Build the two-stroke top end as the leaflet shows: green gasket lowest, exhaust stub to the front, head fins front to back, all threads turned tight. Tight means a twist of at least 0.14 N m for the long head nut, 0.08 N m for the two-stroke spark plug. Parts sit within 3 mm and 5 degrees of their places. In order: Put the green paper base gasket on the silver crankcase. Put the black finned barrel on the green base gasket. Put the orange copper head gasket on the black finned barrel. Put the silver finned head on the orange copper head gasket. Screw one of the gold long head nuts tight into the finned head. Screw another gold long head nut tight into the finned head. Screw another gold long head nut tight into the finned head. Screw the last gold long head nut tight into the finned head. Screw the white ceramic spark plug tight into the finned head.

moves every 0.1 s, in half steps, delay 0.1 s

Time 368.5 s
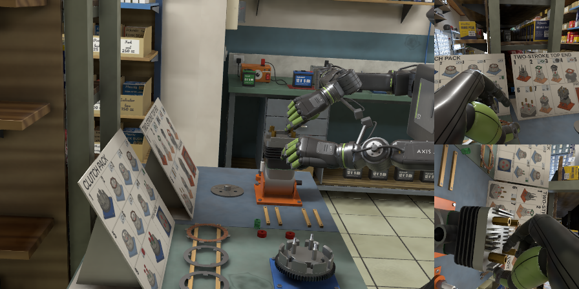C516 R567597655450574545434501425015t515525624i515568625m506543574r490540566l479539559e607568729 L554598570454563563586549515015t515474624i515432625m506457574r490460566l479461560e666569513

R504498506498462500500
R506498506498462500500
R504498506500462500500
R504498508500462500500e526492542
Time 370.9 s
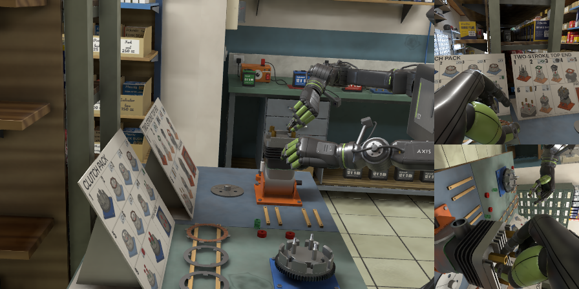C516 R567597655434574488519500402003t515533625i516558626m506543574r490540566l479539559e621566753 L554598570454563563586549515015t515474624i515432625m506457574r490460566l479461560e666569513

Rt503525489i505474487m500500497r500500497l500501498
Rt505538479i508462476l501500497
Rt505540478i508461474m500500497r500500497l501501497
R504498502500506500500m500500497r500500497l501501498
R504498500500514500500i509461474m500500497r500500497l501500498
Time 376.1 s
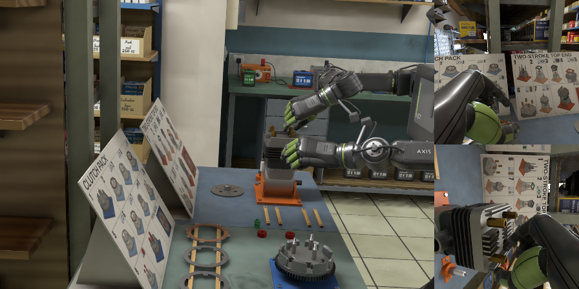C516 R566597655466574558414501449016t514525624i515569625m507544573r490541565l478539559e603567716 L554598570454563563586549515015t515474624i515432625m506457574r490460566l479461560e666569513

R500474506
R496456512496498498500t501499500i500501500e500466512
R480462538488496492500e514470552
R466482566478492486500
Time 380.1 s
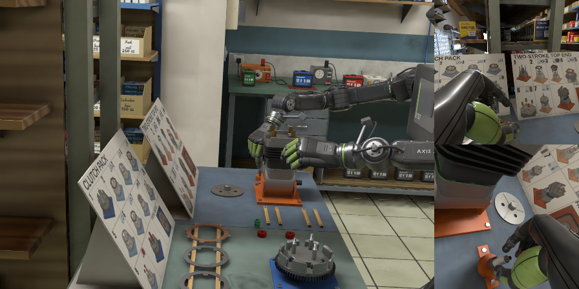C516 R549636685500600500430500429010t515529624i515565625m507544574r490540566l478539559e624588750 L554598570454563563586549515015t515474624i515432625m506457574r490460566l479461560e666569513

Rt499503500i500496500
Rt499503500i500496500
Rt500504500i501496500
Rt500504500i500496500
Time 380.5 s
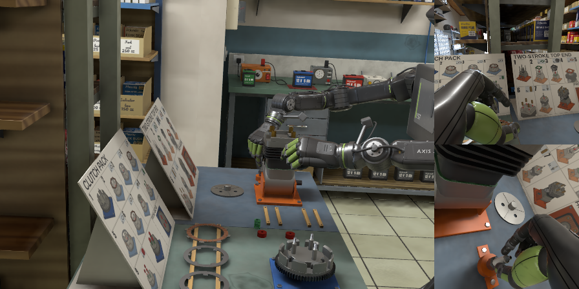C516 R549636685500600500430500429005t515532624i515561625m507544574r490540566l478539559e624588750 L554598570454563563586549515015t515474624i515432625m506457574r490460566l479461560e666569513

Rt500499500i500496500
Rt501504498i501495498
Rt501511496i502491496m500500497r500500497l501500498
Rt501517494i502487494
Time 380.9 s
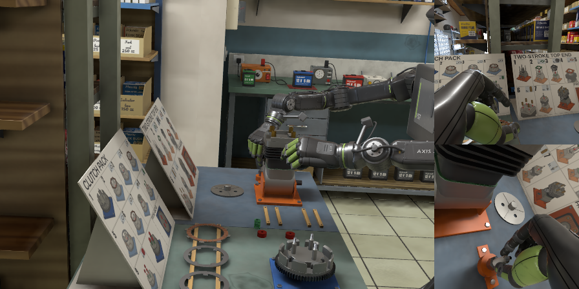C516 R549636685500600500430500429002t515533624i516557625m507544574r490540566l478539559e624588750 L554598570454563563586549515015t515474624i515432625m506457574r490460566l479461560e666569513

Rt501515495m500500497r500500497l501500497
Rt501512497i501490497m500500497r500500497
Rt501507498i501494498m500500497l500500498
Rt501505499i501495499m500500497r500500497l500500498
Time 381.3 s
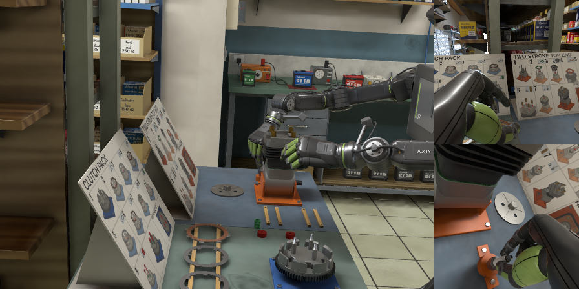C516 R549636685500600500430500429000t515535623i516557625m507544571r490540562l479539557e624588750 L554598570454563563586549515015t515474624i515432625m506457574r490460566l479461560e666569513

Rm500500497l500500498
Rm500500497r500501498l500501498
Rm500500497
hold
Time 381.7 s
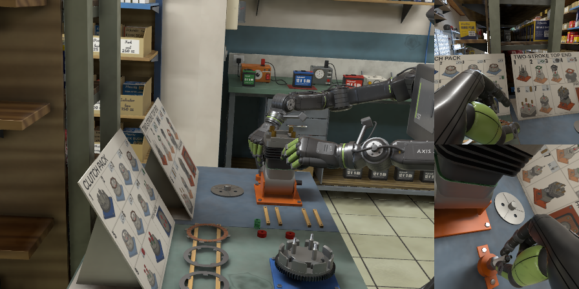C516 R549636685500600500430500429001t515535624i516557625m507544566r490540559l479540554e624588750 L554598570454563563586549515015t515474624i515432625m506457574r490460566l479461560e666569513

Rr499501499l500501499
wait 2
R502488502
R502476502
R502468502
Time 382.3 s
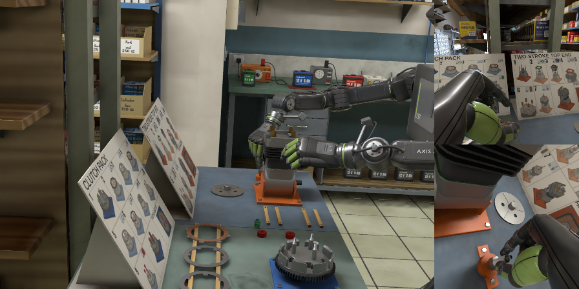C516 R549636685500600500430500429001t515535624i516557625m507544565r490542558l478541552e624588750 L554598570454563563586549515015t515474624i515432625m506457574r490460566l479461560e666569513

R504464500
R504454496500494500500
R504440490500486500500
R506428482500476500500
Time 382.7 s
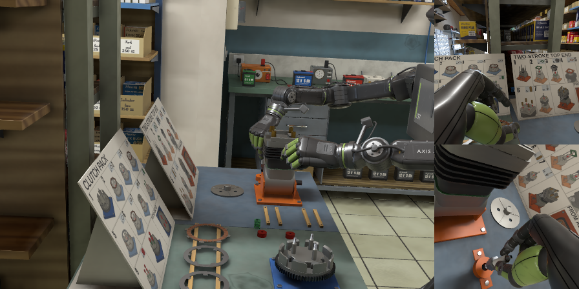C516 R549628685499600500431500428001t515535624i516557625m507544565r490542558l478541552e623585751 L554598570454563563586549515015t515474624i515432625m506457574r490460566l479461560e666569513

R508418478500468500500
R510416474500464500500
R510414474500464500500e470458474
R510414474500464498500
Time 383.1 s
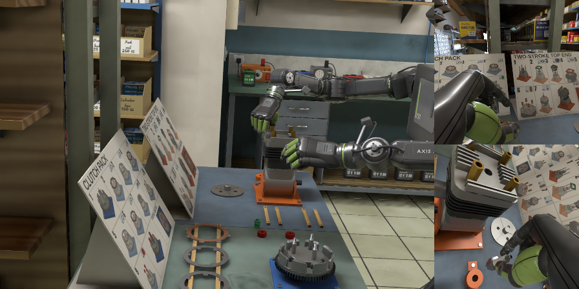C516 R550612680499600500448500415001t515535624i516557625m507544565r490542558l478541552e619579747 L554598570454563563586549515015t515474624i515432625m506457574r490460566l479461560e666569513

R510414476500464498500
R510416474500464500500
R510416474500464500500
R510414476500464500500
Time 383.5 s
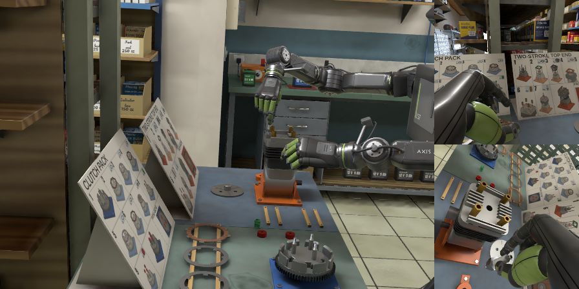C516 R552594674499600500473500404001t515535624i516557625m507544565r490542558l478541552e612570740 L554598570454563563586549515015t515474624i515432625m506457574r490460566l479461560e666569513

R510416476500464500500
R512422470500466500500
R514434464500466500500
R516462450500464500500
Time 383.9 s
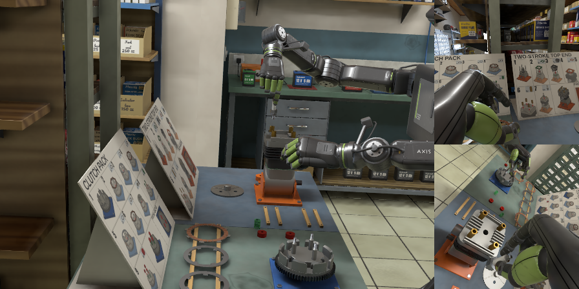C516 R553576668499600500499500400001t515535624i516557625m507544565r490542558l478541552e606560729 L554598570454563563586549515015t515474624i515432625m506457574r490460566l479461560e666569513

R520494436500464500500e484482434
R520528438500466500500e486500444
R518550448500466500500
R514552460500472500500
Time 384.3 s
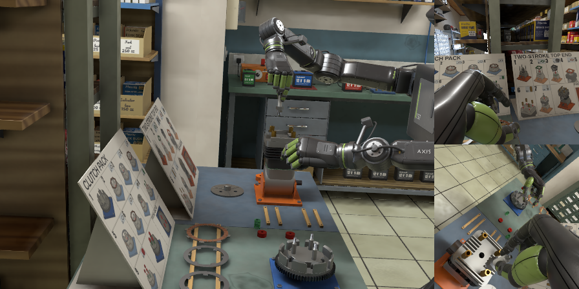C516 R557574655499600500526500403001t515535624i516557625m507544565r490542558l478541552e603556716 L554598570454562563586549515015t515474624i515432625m506457574r490460566l479461560e666569513

R510540472500478500500
R506520486500488500500
R504506498
hold
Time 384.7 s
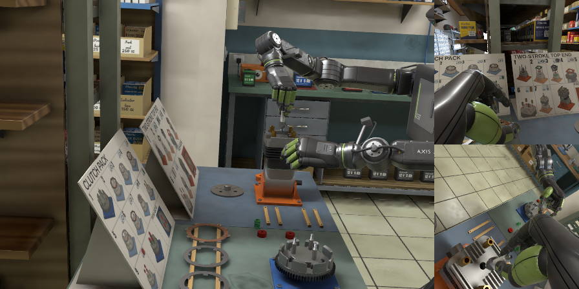C516 R558583648500600500541500409001t515535624i516557625m507544565r490542558l478541552e602560709 L554598570454563563586549515015t515474624i515432625m506457574r490460566l479461560e666569513

hold
hold
Re500488500
Re502476506
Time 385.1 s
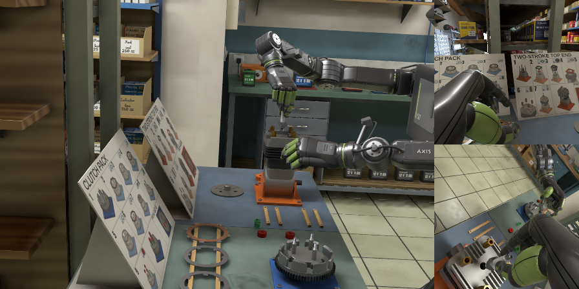C516 R558583648500600500541500409001t515535624i516557625m507544565r490542558l478541552e602560709 L554598570454563563586549515015t515474624i515432625m506457574r490460566l479461560e666569513

Re502472506
R504496502e502470504
Re504470504
hold
